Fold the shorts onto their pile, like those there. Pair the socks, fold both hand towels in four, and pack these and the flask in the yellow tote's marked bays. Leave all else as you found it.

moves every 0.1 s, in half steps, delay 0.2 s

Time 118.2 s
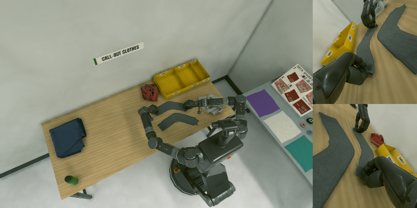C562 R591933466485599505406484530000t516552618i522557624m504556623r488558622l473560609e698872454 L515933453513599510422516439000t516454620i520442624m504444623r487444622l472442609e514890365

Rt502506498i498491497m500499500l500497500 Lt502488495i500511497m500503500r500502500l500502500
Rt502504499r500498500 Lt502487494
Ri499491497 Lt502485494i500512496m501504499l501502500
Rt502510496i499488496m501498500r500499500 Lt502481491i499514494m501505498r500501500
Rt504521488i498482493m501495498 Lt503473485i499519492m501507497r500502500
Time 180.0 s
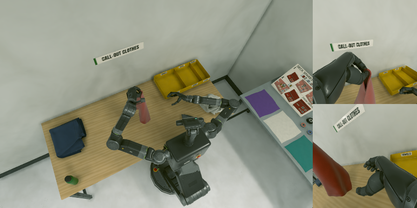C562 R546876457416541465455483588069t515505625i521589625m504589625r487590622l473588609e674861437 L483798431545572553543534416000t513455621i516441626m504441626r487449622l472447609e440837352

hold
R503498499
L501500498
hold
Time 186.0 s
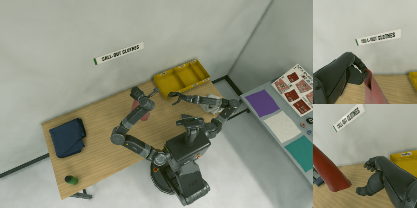C562 R546876457416541465455483588069t515505625i521589625m504589625r487590622l473588609e674861437 L480797430498587549578532446000t513455621i516441626m504441626r487449622l472447609e452810354

L498494499491470511500e539452499
L498496499491472511500e540454500
L497496501491472511500e543454500
L497496501489470509500e551448495
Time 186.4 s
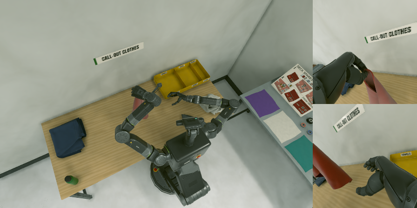C562 R546876457416541465455483588069t515505625i521589625m504589625r487590622l473588609e674861437 L480796430481590540585535461000t513455621i516441626m504441626r487449622l472447609e460799354

L496496499488470511500e558446493
L497494498489470512500e562450493
L497496501491472511500e564456497
L497496501491472511500e568460502
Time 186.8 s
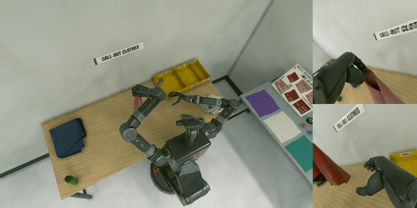C562 R546876457416541465455483588069t515505625i521589625m504589625r487590622l473588609e674861437 L478796430467590527589540477000t512455621i516441626m504441626r487449622l472447609e472788353

L496496499491470511500e569464508
L496496499491470511500e573468513
L494496501491472511500e573476517
L494496501491474511500e569484519
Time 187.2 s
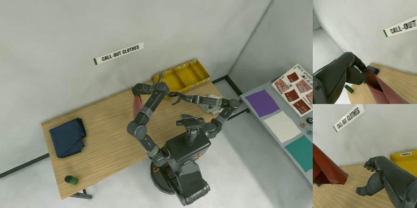C562 R547875457416541465455483588069t515505625i521589625m504589625r487590622l473588609e674861437 L477795430456589512589545494000t512455621i516441625m504440626r487449622l472447609e487781355

L494496498492476509500e563488520
L496496499494480506500e550494519
L496498499497484505500e539498517
L497498498498492503500
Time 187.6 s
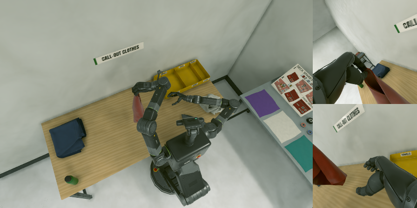C562 R547876458416541465455483588069t515505625i521589625m504589625r487590622l473588609e674861437 L476794430449586497586551507000t512455621i516441626m504440626r487449622l472447609e500778359

hold
hold
hold
hold
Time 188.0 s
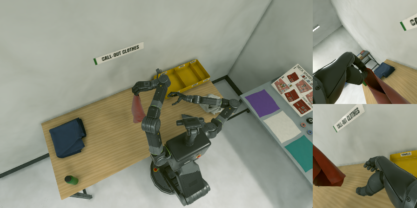C562 R546876458416541465455483588069t515505625i521589625m504589625r487590622l473588609e674861437 L476794430448585493584553511000t512455621i516441626m504440626r487449622l472447609e502778360

hold
hold
hold
hold
